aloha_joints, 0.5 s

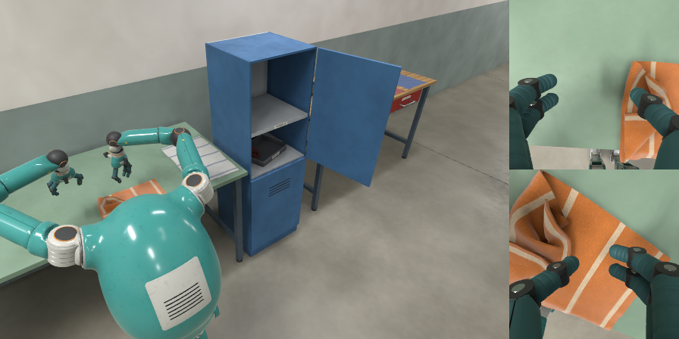R joints 116 48 -81 81 -86 82 -65, 597 -82 930, 14 3 -99, 56 -83 6, 32, tips 0 -25 146, 12 24 147, -12 24 146. L joints 118 68 -77 111 -101 81 -18, 570 156 1001, 47 1 -88, 1 -100 -1, 79, tips 0 49 145, 12 -48 147, -12 -48 147. Torso joints 409. Base. Camera -829 191 1908, 64 -50 -58, -61 -79 0
[2.061, 1.185, -1.347, 1.935, -1.761, 1.413, -0.315, 0.63, 0.000, 0.049, 0.145, 0.012, -0.048, 0.147, -0.012, -0.048, 0.147, 2.030, 0.832, -1.416, 1.419, -1.503, 1.436, -1.135, 0.25, 0.000, -0.025, 0.146, 0.012, 0.024, 0.147, -0.012, 0.024, 0.146, 0.409, 0.000, 0.000, 0.000]

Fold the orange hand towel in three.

[2.060, 1.186, -1.347, 1.935, -1.761, 1.412, -0.315, 0.63, 0.000, 0.049, 0.145, 0.012, -0.048, 0.147, -0.012, -0.048, 0.146, 1.994, 0.527, -1.396, 0.990, -1.407, 1.502, -1.491, 0.25, 0.000, -0.025, 0.145, 0.012, 0.024, 0.146, -0.012, 0.024, 0.146, 0.409, 0.000, 0.000, 0.000]
